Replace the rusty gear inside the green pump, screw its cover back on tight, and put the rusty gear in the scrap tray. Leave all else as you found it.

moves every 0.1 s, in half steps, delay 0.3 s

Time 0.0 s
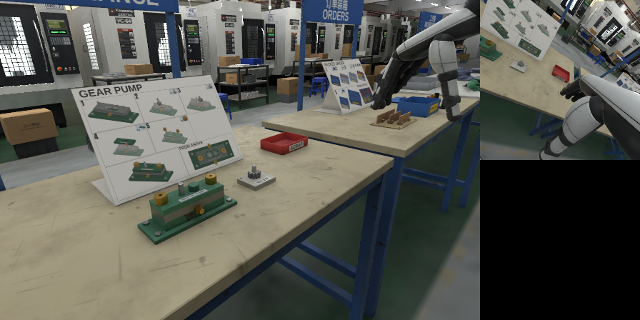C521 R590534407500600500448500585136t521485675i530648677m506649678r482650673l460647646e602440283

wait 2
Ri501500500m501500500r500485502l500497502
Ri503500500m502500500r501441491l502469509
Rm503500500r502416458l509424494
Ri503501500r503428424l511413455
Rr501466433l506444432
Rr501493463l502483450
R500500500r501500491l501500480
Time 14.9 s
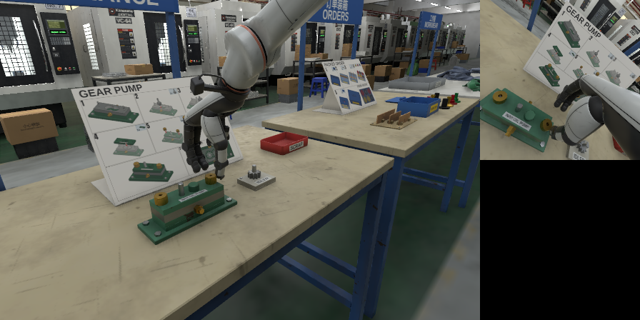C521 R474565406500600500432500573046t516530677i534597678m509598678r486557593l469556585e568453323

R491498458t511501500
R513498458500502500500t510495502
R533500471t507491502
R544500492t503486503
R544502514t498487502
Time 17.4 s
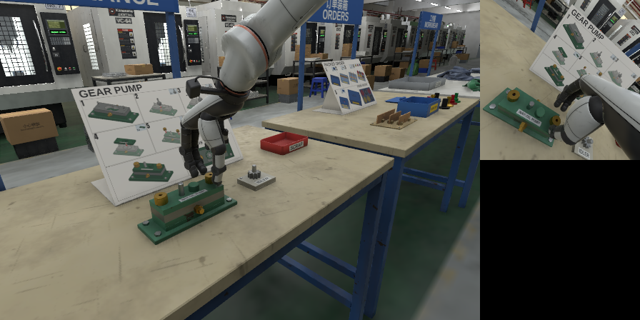C521 R474565399500600500432500573047t520530677i534597678m509598678r486557593l469556585e569451319

R505496509t500508499
R510496527t501509499
R506496538t501510499
R491496538t502511498
R473498525t503511498
R463498505t504507499
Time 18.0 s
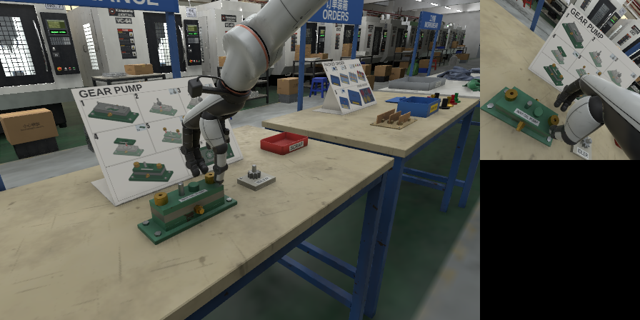C521 R475565401500600500432500573046t519530677i534597678m509598678r486557593l469556585e569451320

R464498483t504502500
R476498467t503498501
R494498460t501494501
R515498463t500493501
R531498477t499491501
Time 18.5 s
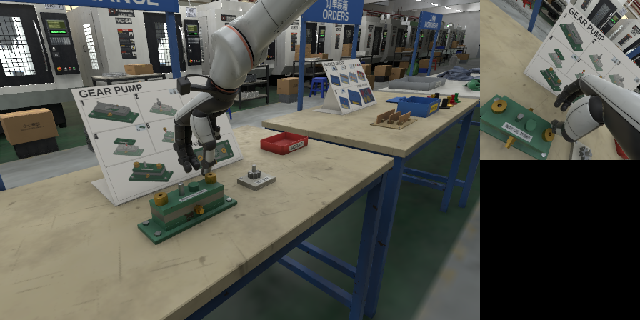C521 R468565405500600500432501573033t521543675i534597678m509598678r486557593l469556585e565455324

R542500495t496490501
R543500516t494490501
R535500534t491493501
R515498543t491500500
R490498540t494505499
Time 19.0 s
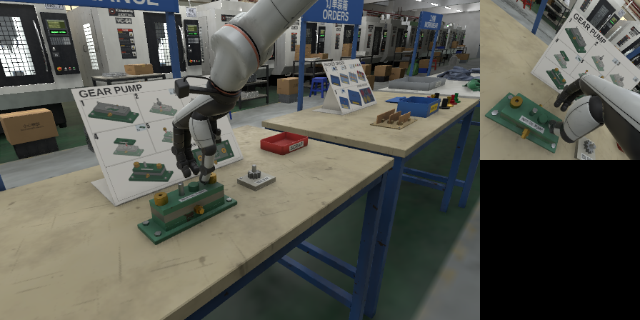C521 R471564398500600500432500573039t528538676i534597678m509598678r486557593l469556585e568451319

R473498525t498507499
R465498504t501507499
R466496484t503506500
R474498466t507504500
R492500456t509500501
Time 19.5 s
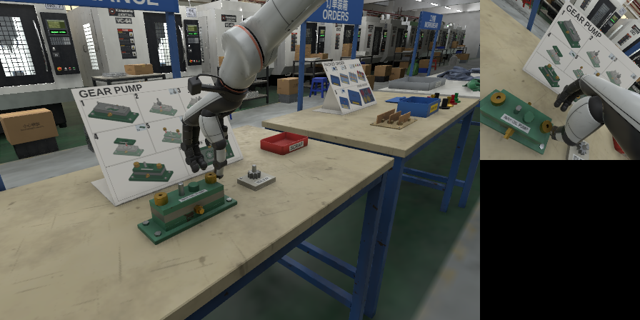C521 R473565407500600499432501573045t515531677i534597678m509598678r486557593l469556585e567454324

R513502458t509495502
R532502473t506491503
R544500492t501489503
R544502514t498489502
R536502532t493492501
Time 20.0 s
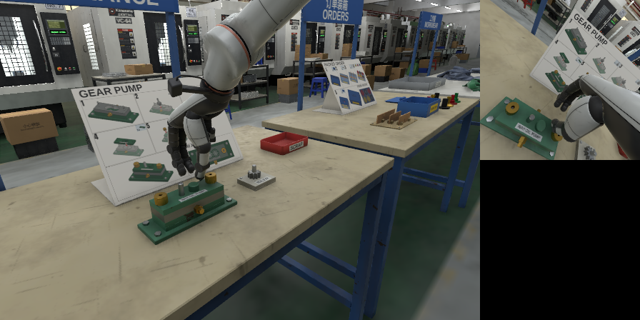C521 R467564399500600500432500573031t523545675i534597678m509598678r486557593l469556585e565453321

R518500542t490498499
R492498540t490505498
R474496528t494509498
R464496507t499511498
R463496485t503509499
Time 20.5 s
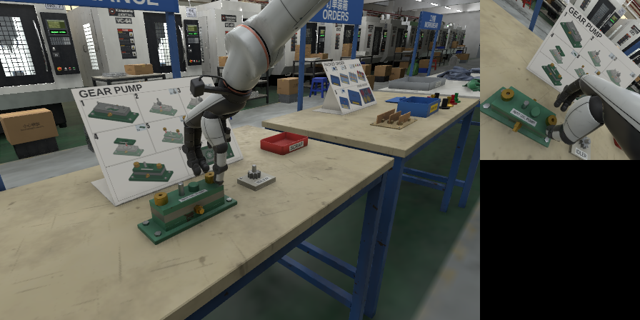C521 R476565403500600500432500573051t524525678i534597678m509598678r486557593l469556585e569452321

R474498466t505506500
R494500457t507501501
R513502458t507496502
R532500473t504493502
R543498494t500493501
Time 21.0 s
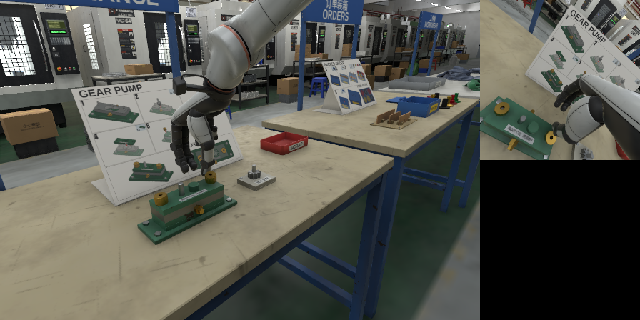C521 R467564404500600500432500573034t516542675i534597678m509598678r486557593l469556585e564455323

R540498505t498494501
R526500506500502500500t494496500
R513500501500506500500t494500500
R510498493502510501500t496502499
R511498490502512501500t497503499
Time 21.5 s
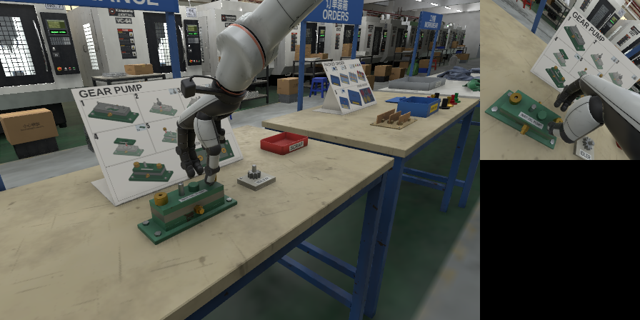C521 R473565398500600500432500573043t526533677i534597678m509598678r486557593l469556585e569451319

R514498489502514501500t499503499
R511496490502512501500t501502500
R508496493502508501500
R504498495
hold
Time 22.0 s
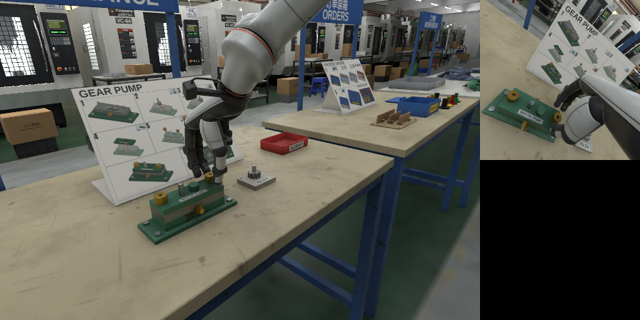C521 R476565397499600501440498580041t520535676i534597678m509598678r486557593l469556585e571449317

hold
Rt500502500i500498500m500498500
Rt500505500i500495500m500495500
hold
Rt500504500i500495500m500495500
Rt500504500i500495500m500495500
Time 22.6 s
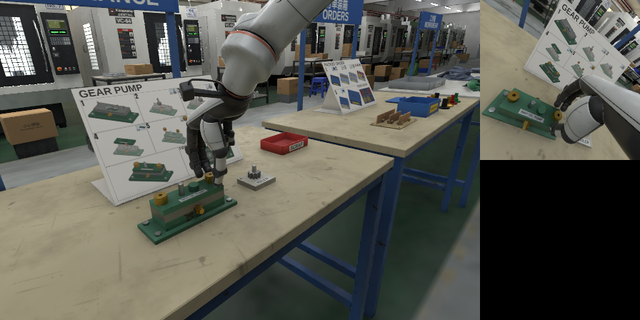C521 R477565396499600502443498582039t521536677i534597678m509597678r486557593l469556585e571449316

Rt500504500i500495500
Rt500504500i500495500m500495500
Rt500504500i500495500m500495500
Rt500499500i500495500m500495500
Ri500495500m500495500
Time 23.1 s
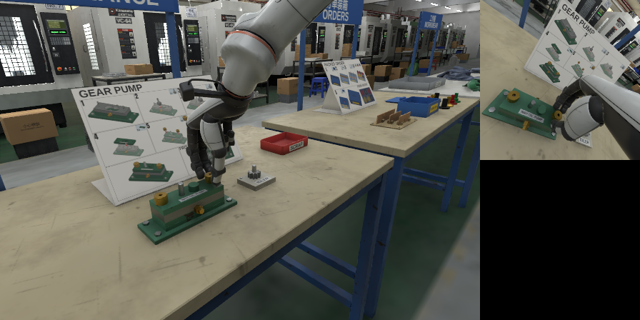C521 R477565396499600502443498582024t521543677i534589678m509589678r486557593l469556585e571449316

Rt500504499i499498499m500499499
Rt501513497i499497498m500497498r500500498l501500498
Rt502520495i498494498m500494497r500500496l501501496
Rt502520494i498492497m499492496r500500496
Ri498491497r500500496l501501496
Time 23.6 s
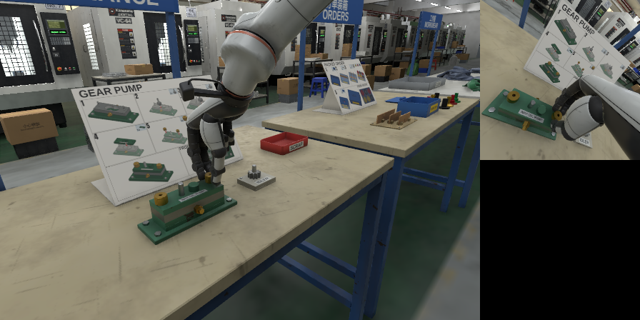C521 R477565396499600502442498582019t521543677i534583678m509584678r486557593l469556585e571449316

Rm499491497r500500496l501501497
Rt501518495m500492497r500501496l501501497
Rr500501496l500501497
hold
Rr500501496l500500497
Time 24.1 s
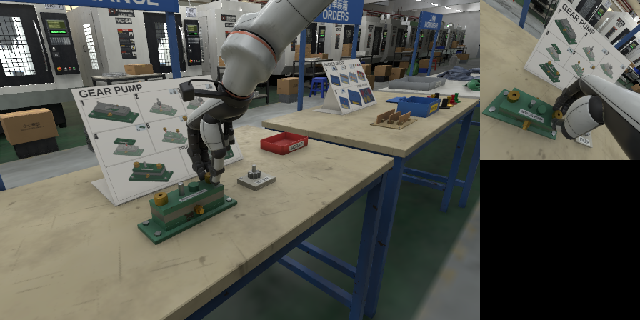C521 R477565396499600502443498582016t522547676i533584678m508584677r486557588l470557579e571449316

R503496499500498500500r499501496l500501497
R503496499500492500500
R503498499500486500500r499502498l500501498
R503498499500480500500
R503498499499476502500
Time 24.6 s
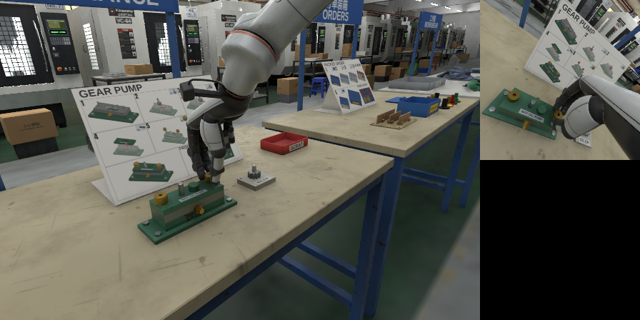C521 R477565396499600502442498581016t522547676i533584678m509584678r486558582l470558575e571449316

R504498500499474502500t500518494r500502499l500500499
R504498500499474502500
R503498499499476502500
R503496499500474500500
R503496499500472500500
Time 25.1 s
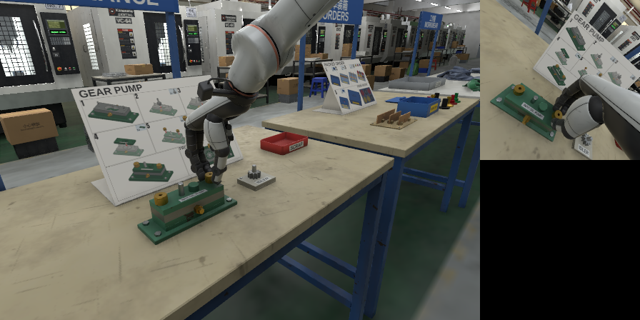C521 R477565396499600502427498568016t522547676i533584678m509584678r486560580l469559573e572449317

R502494501499470502500
R502490501497466501500
R502484501497466501500
R503480499498472504500
R503480499498480504500
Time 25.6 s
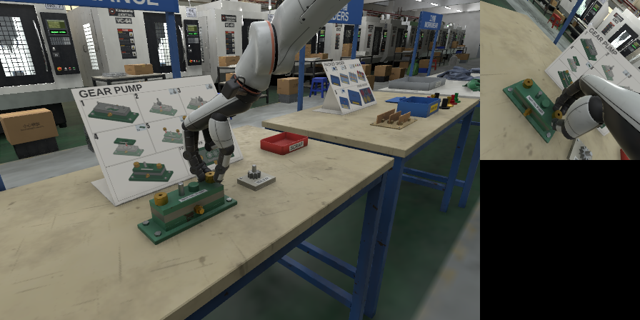C521 R477565396499600502412498547016t521547676i533584678m509585678r486561579l468559572e573450320

R503484499
R503490499498498499500
R503494499
hold
hold
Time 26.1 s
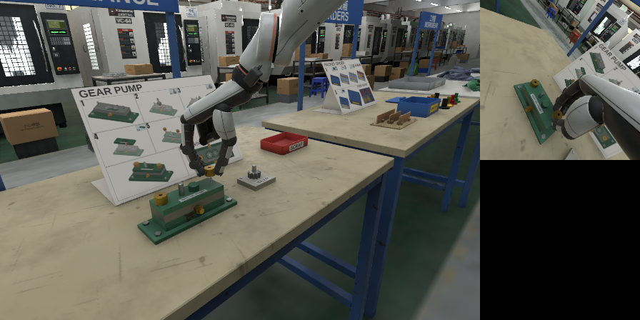C521 R477561396497600501403497526016t521547676i533584678m509585678r486561579l468559572e573451323

hold
R498494495500502500500
R491490487500504500500
R477486474500510500500
R464484463500516500500
R453486454501520498500
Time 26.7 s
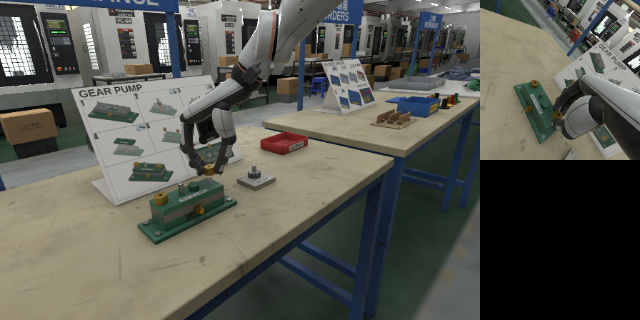C521 R477560396498600501404498527016t521547676i533584678m509585678r486561579l468559572e573451323

R447488449501522498500
R444490445502522501500
R446494446502522501500
R449496448500520500500
R449498449500520500500
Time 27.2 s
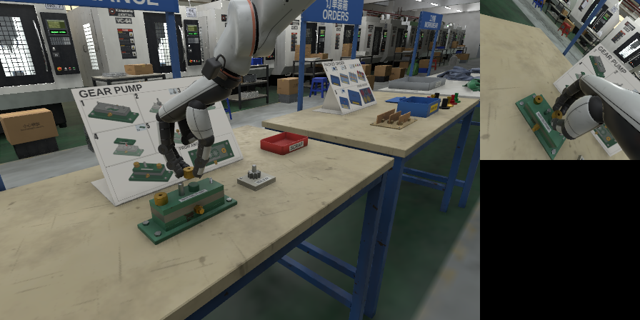C521 R466557386499600500409499541016t521547676i533584678m509585678r486561579l468559572e571449317

R448502447500522500500
R448510447500524500500
R450526450500522500500
R457542455500518500500
R466558464500514500500
